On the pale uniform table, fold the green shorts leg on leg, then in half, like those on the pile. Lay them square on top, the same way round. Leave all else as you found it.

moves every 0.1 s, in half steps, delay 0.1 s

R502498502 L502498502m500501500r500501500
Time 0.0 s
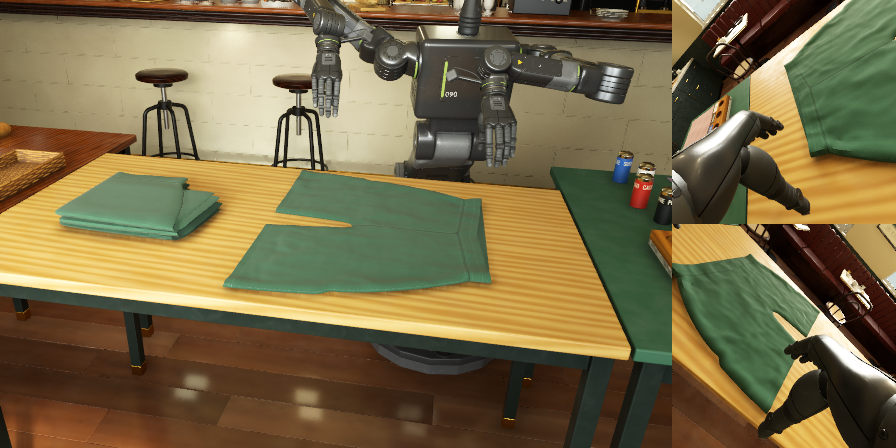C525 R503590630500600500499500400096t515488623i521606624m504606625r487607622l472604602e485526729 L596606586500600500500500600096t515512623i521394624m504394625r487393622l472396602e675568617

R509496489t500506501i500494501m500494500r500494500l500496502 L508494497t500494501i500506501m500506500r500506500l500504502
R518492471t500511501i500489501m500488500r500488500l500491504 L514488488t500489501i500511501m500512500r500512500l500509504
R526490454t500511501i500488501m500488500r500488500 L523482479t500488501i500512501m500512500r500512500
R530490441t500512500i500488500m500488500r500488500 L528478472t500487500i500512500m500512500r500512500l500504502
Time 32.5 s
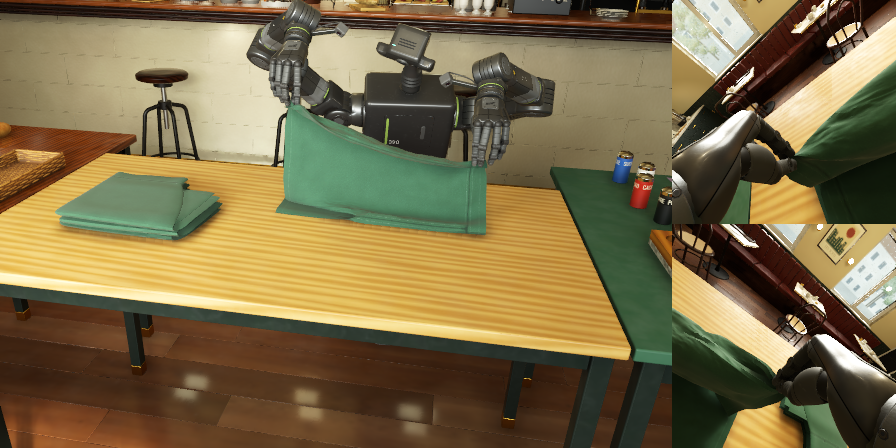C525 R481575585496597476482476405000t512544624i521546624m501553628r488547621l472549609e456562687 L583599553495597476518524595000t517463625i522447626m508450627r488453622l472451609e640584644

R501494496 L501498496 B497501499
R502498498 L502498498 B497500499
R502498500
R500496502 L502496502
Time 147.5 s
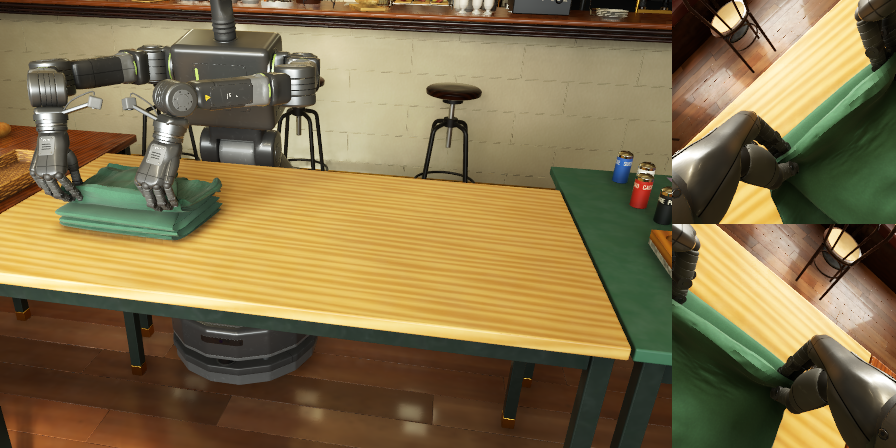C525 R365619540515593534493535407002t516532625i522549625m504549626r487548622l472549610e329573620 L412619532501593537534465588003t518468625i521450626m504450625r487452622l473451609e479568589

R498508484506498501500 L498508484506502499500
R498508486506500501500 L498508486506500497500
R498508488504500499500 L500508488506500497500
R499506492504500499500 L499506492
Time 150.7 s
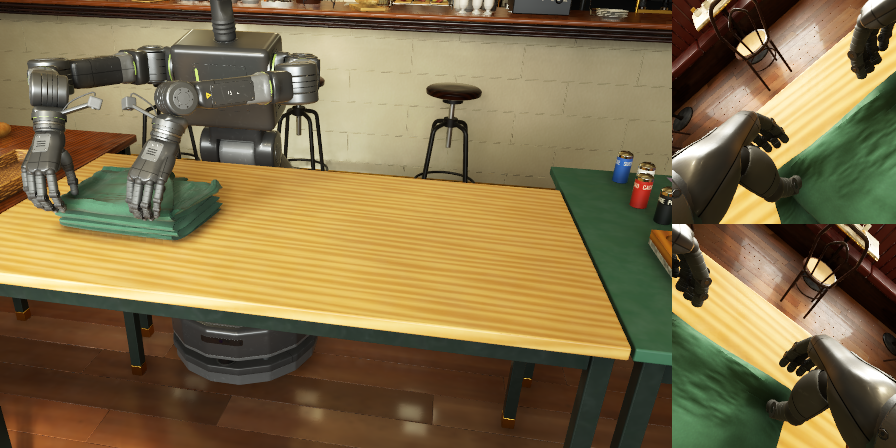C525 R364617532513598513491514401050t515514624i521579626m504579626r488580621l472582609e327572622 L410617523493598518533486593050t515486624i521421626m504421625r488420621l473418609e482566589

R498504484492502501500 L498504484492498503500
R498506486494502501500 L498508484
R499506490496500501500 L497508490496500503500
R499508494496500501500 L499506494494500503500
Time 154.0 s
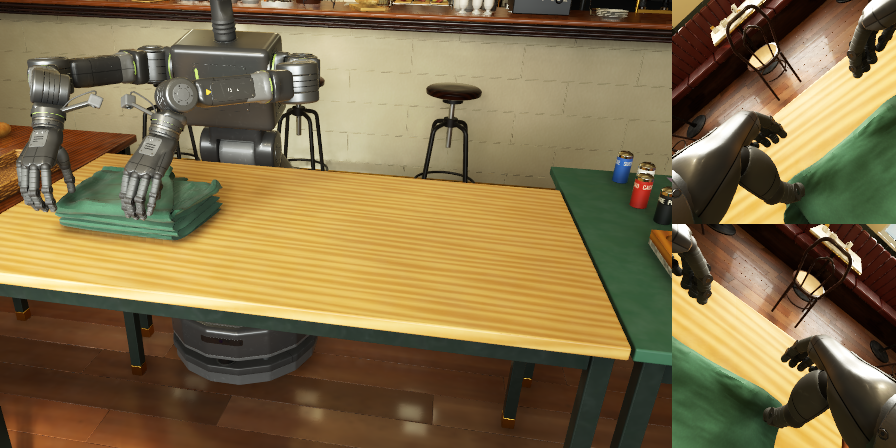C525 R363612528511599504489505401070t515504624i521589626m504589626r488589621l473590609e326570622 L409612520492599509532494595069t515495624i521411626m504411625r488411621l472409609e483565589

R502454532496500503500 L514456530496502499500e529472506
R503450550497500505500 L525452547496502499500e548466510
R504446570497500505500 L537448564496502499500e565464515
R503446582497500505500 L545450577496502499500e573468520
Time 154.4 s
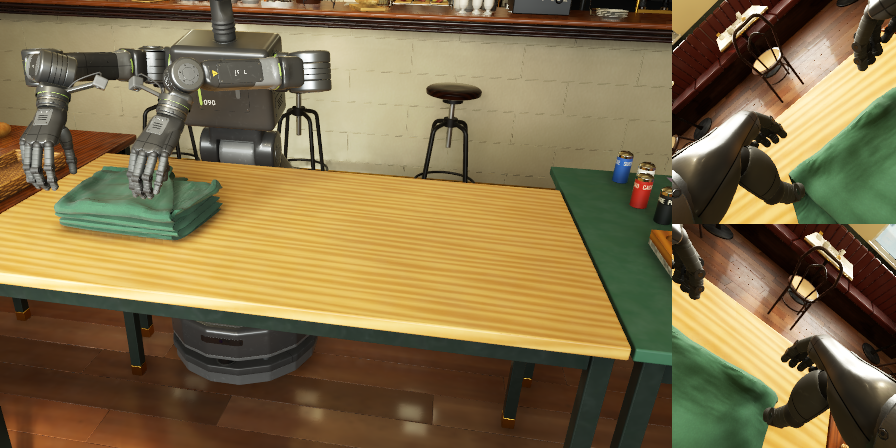C525 R364602538508600501489502401070t515504624i521589626m504589626r488589621l473590609e320565628 L414603529493600505533498594069t515495624i521411626m504411625r488411621l472408608e494557591

R502452591 L548456586495502497500e574470524
R503462593499500504500 L549466590495502497500e575476528
R502474589 L546478584497504496500e564482527
R502482585501500504500 L544486583500504498500e562490528
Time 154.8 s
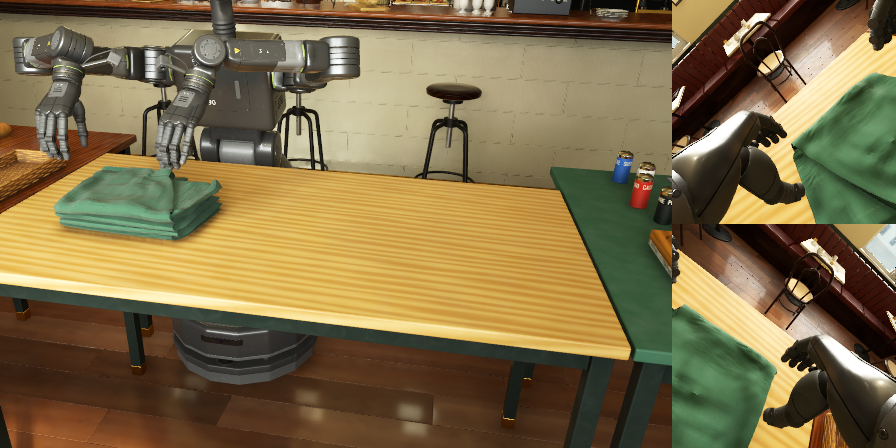C525 R364594556505600499489499401070t515504624i521589626m504589626r488589621l473590609e310561638 L424595546495600501535501594069t515495624i521411626m504411625r488411621l472408608e510552597

R503492582 L542494581502504498500e554494525
R503494582502498502500 L542496581502504498500e552498529
R505490580500498502500 L540494581500504498500e549496530
R505492582 L540496583499506496500e547498530
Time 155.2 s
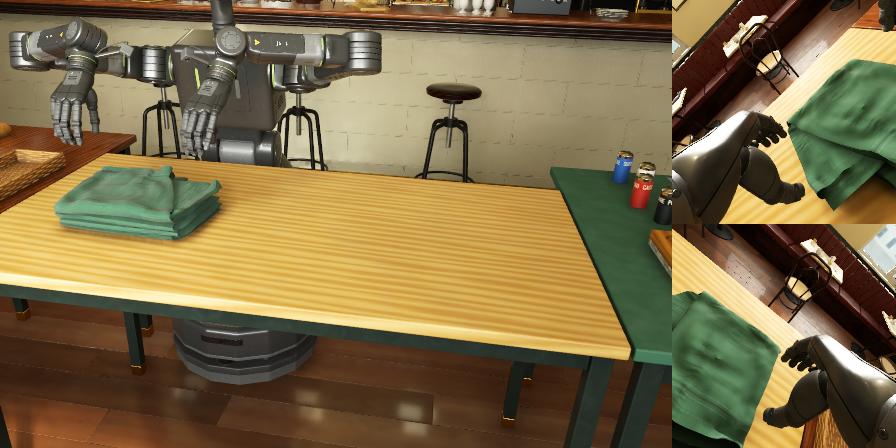C525 R365593574503600499489499401070t515504624i521589626m504589626r488589621l473590609e304561647 L433594563496600501537501593069t515495624i521411626m504411625r488411621l472408608e522551603

R505494580502500502500 L538496582e543496530
R505494576503498504500 L537496578500504498500
R506496572 L534498574500504498500
R506496570 L534498572501504496500
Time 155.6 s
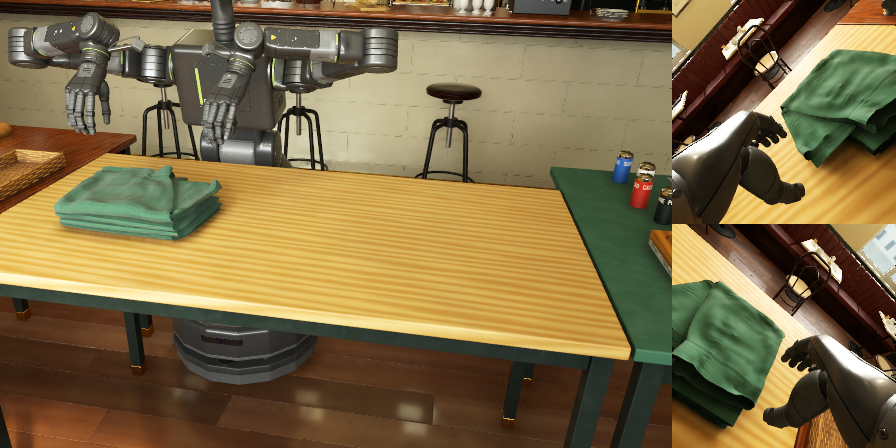C525 R366592590502600499490499400070t515504624i521589626m504589626r488589621l473590609e300560654 L441594580498600500540501592069t515495624i521411626m504411625r488411621l472408608e531551610

R505496566500500502500 L532498568
R505498562 L529498565500502498500
R505498554502500502500e493490519 L526498557500504498500
R504498546 L523498549e524496525
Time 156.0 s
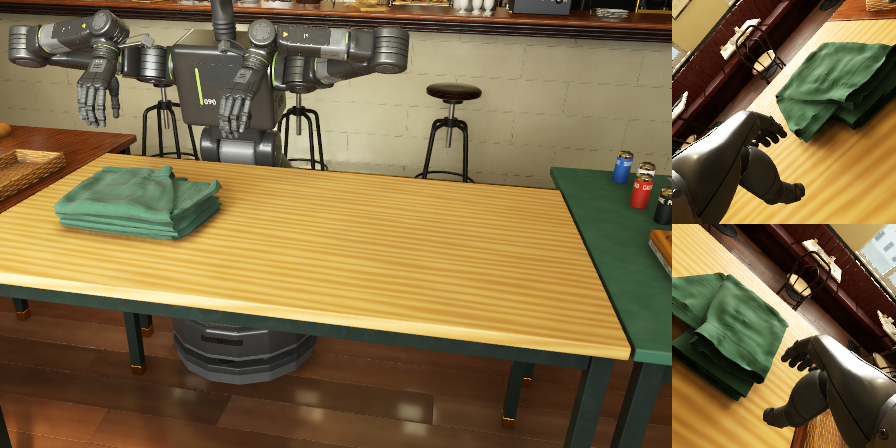C525 R367592603501600499490499401070t515504624i521589626m504589626r488589621l473590609e298559659 L447594593500600499542501591069t515495624i521411626m504411625r488411621l472408608e538551616

R502498528 L512498531
L504498512
hold
hold
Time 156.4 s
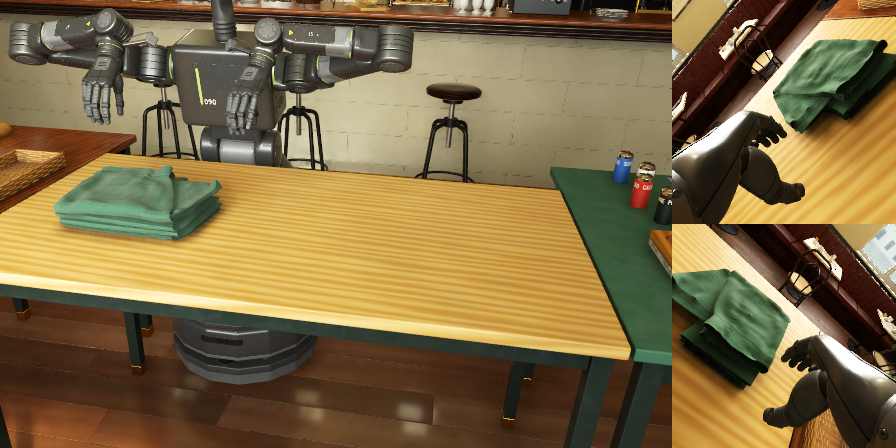C525 R367592606500600500490500401070t515504624i521589626m504589626r488589621l473590609e297559661 L449594597500600500543500590069t515495624i521411626m504411625r488411621l472408608e539551618

hold
hold
B496500500
B484500500
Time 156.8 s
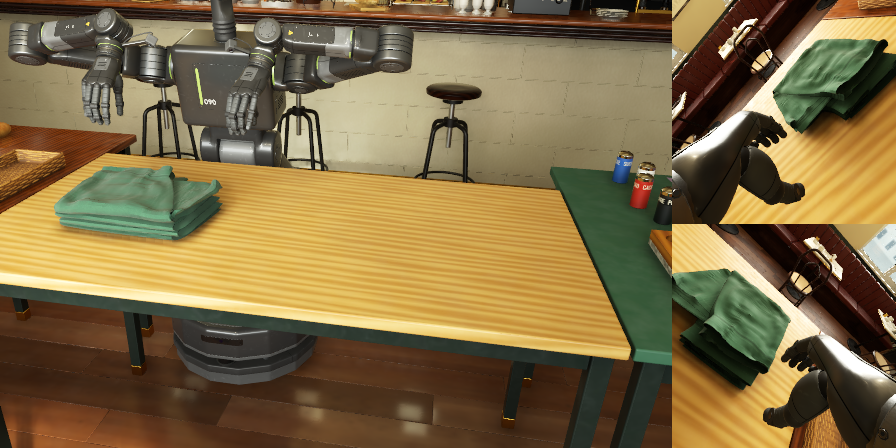C525 R367592606500600500490500400070t515504624i521589626m504589626r488589621l473590609e297559661 L449594597500600500543500590069t515495624i521411626m504411625r488411621l472408608e539550618

B468500500
B455500500
B449500500
B450500500
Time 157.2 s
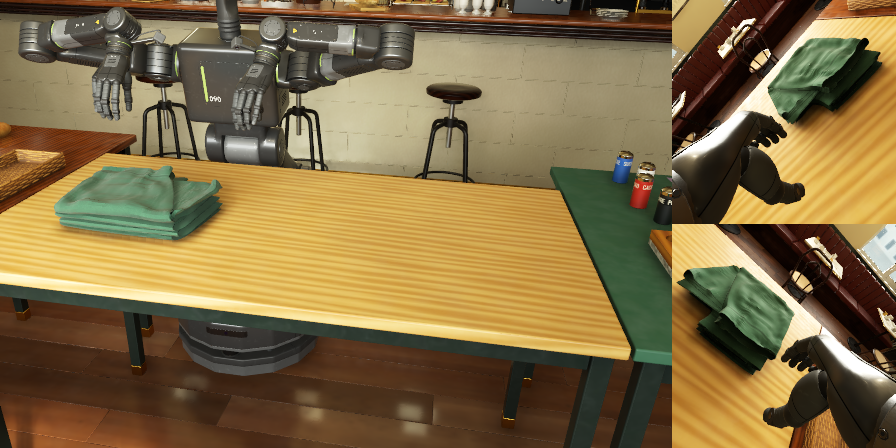C525 R370591624500600499490499400070t515504624i521589626m504589626r488589621l473590609e300558678 L452594615500600500543500590069t515495624i521411626m504411625r488411621l472408608e542550635

B458500499
B474500499
hold
hold
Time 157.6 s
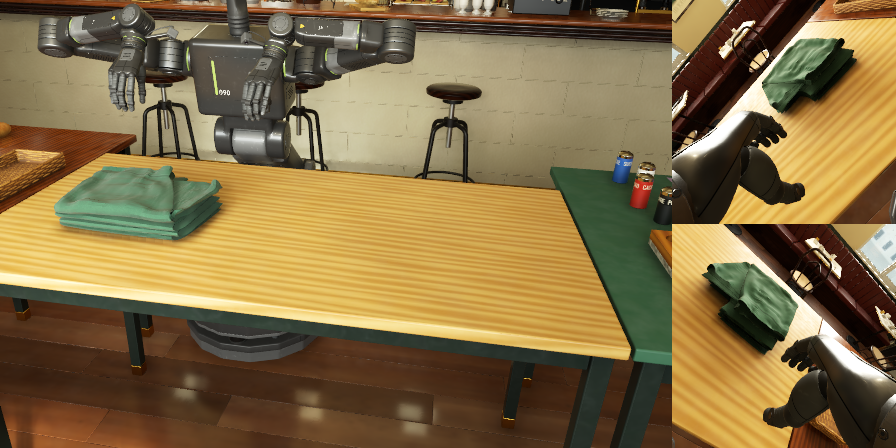C525 R372591637500600499490499401070t515504624i521589626m504589626r488589621l473590609e302559690 L454594628500600499543501590069t515495624i521411626m504411625r488411621l472408608e544551647

hold
hold
hold
hold
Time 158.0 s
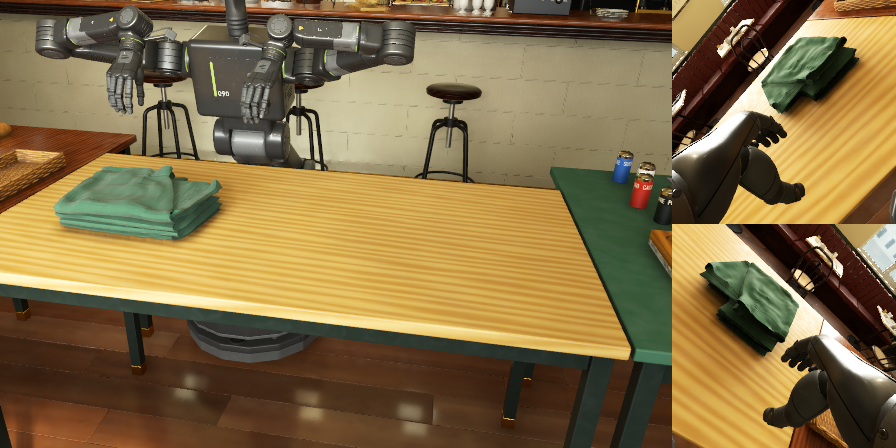C525 R372592635500600500490500401070t515504624i521589626m504589626r488589621l473590609e302559690 L454594625500600500543500590069t515495624i521411626m504411625r488411621l472408608e544550646

hold
hold
hold
hold
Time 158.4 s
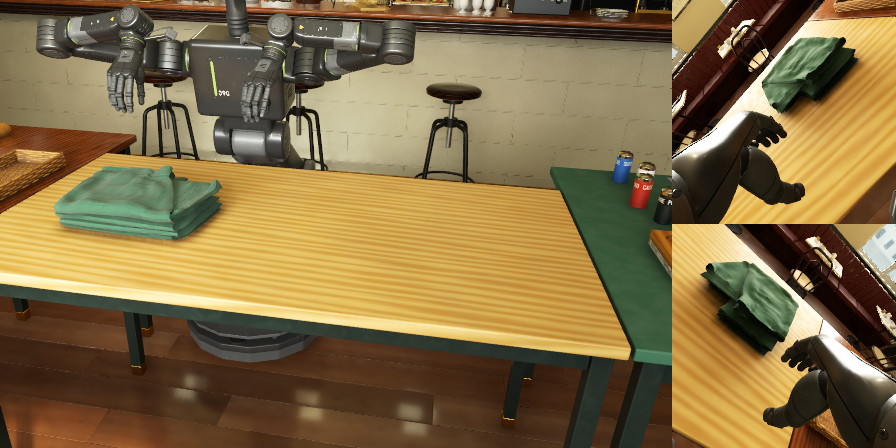C525 R372592635500600500490500401070t515504624i521589626m504589626r488589621l473590609e302559690 L454594626500600500543500590069t515495624i521411626m504411625r488411621l472408608e544551646

R507506489494500501500t500501500i500501500m500499500r500499500l499500500
R513516474490502501500t500506500i500495500m500493500r500493500l499495500
R517526463486504502500t500512500i500490500m500488500r500488500l499490500
R518528457484504502500t500511500i500490500
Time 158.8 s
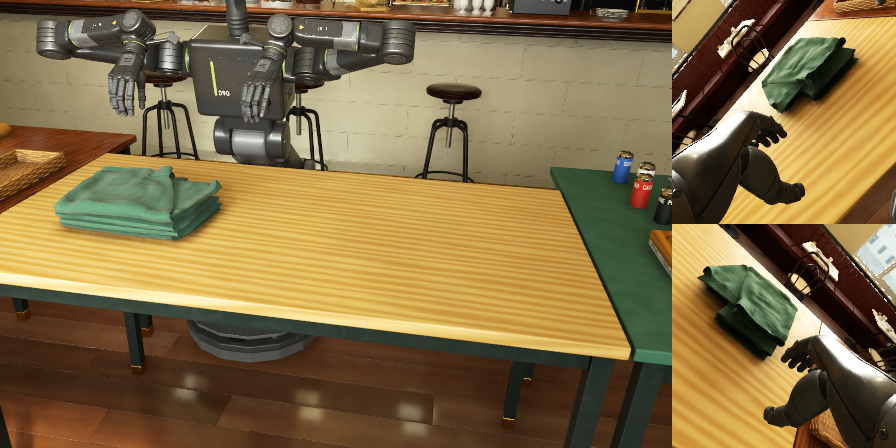C525 R374595630499600494488494401059t515509625i521584626m504582626r488583621l473583611e304560686 L454594626500600500543500590069t515495624i521411626m504411625r488411621l472408608e544550646

R520530455482502502500t500504500i500496500r500495500l500496498
R520530453480504503500t500503500i500496500r500498500l500501499
R519532451478504503500t500501500i500498500m500499500l500501500
R519534449476504503500t501508499i500494499m500497499l500499500
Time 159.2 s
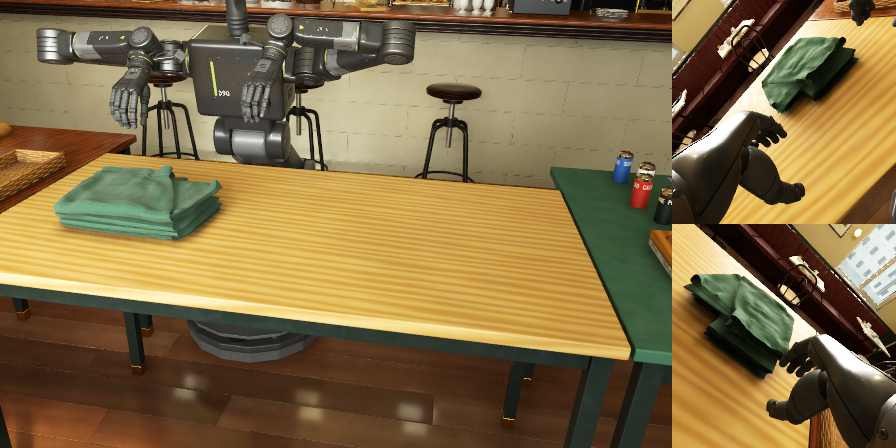C525 R378602618497598480486480403047t515516625i521578626m504577626r488577622l472580609e307564677 L454594626500600500543500590069t515495624i521411626m504411625r488411621l472408608e544550646

R517534449476504503500t500501500i500498500m500499500l500499500e521522463
R515534449476504503500
R513532450478504503500t500498500m500501500
R511532450478504503500i500501500
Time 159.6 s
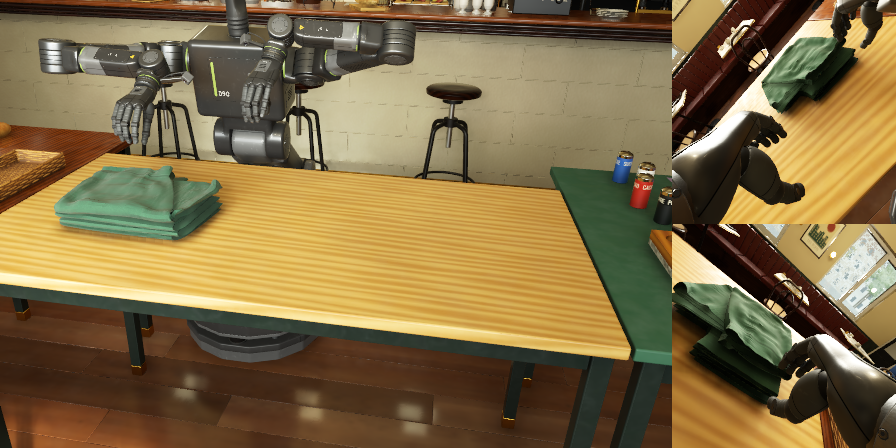C525 R381610606494593465484464408043t515517624i521576626m504576625r488577622l472579609e312570669 L454594626500600500543500590069t515495624i521411626m504411625r488411621l472408608e544551646

R510532452482502502500
R508530454488502502500
R506524459490500501500e516516482
R503516463492500501500e514510486
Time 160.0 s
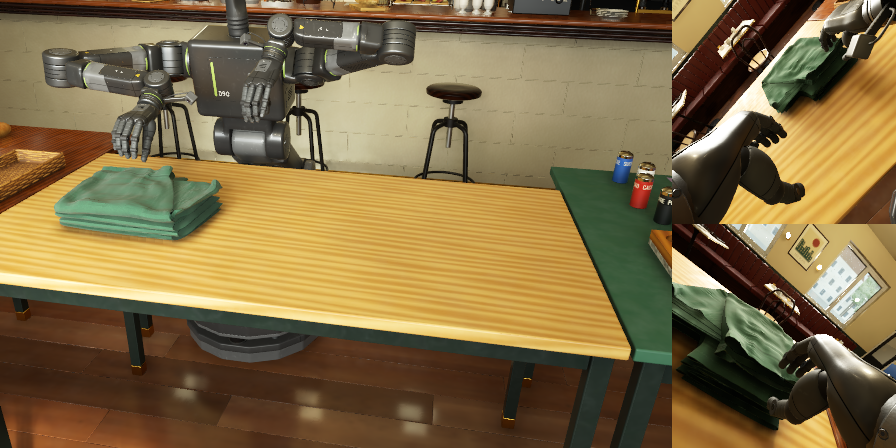C525 R383616596492589456484455412044t515517624i521576626m504576625r488577622l472579609e316575664 L454594626500600500543500590069t515495624i521411626m504411625r488411621l472408608e544551646

R500510468e509506491
R496504472
R495500477
R495498480
